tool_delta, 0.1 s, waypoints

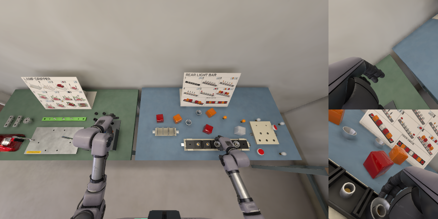R 400 857 100, 0 100 0, 0 0 100, 39, tips 16 19 124, 23 73 125, 5 74 125, -12 43 56, -28 40 51. L -309 661 181, 0 100 0, 0 0 -100, 96, tips 15 12 123, 26 -105 124, 5 -106 125, -16 -106 122, -40 -102 103. Base. Head 0 66. Camera 892, 0 91 41, 100 0 0

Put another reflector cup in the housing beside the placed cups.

R500500499500500500485t500505499i500497499m500497499r500499500l500499500 L500500500t500500500i500500500m500500500 B500500500 E502500
